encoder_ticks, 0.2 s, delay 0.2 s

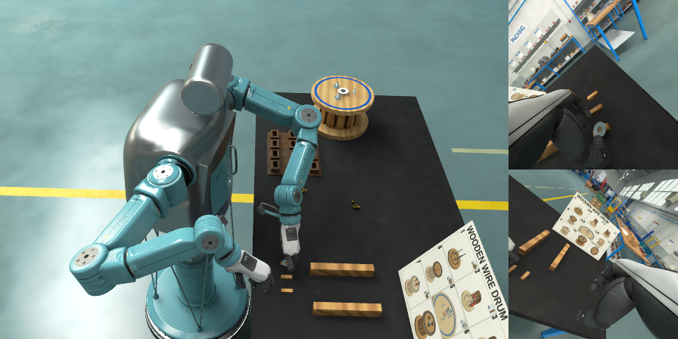R joints 105 104 -75 132 -94 75 -150, 364 -416 1105, 0 1 -100, 100 -1 0, 26, tips 15 18 124, 15 75 125, 6 43 74. L joints 88 1 -107 93 52 -44 46, 402 -146 870, 0 0 -100, -45 89 0, 23, tips 17 -21 107, 17 -73 107, 6 -44 74. Torso joints 309. Base. Camera 523 -1062 2157, -18 70 -69, 96 28 2
3241,3234,1191,3556,975,2900,344,26,15,18,124,15,75,125,6,43,74,3045,2064,826,3106,2640,1551,2576,23,17,-21,107,17,-73,107,6,-44,74,309,0,0,2048

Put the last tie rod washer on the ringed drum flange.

3241,3234,1191,3556,975,2901,344,25,15,18,124,15,75,125,6,43,74,3022,2057,818,3084,2621,1562,2574,23,17,-21,106,17,-73,107,6,-44,74,309,0,0,2048
